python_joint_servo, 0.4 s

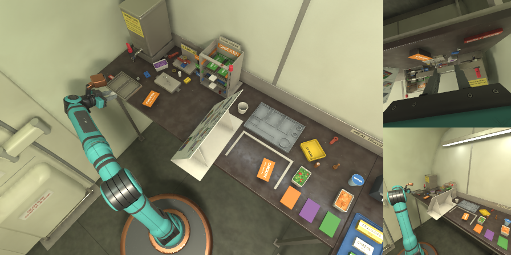R joints -65 5 99 -60 72 96, 518 547 1014, 83 -18 -54, 21 98 0, 35. Base. Camera 75 -260 2041, 39 27 -88, 46 -88 -6
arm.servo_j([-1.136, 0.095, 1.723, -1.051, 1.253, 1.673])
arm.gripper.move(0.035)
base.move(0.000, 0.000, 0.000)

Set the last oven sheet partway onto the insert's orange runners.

arm.servo_j([-1.000, -0.091, 1.869, -1.048, 1.163, 1.566])
arm.gripper.move(0.000)
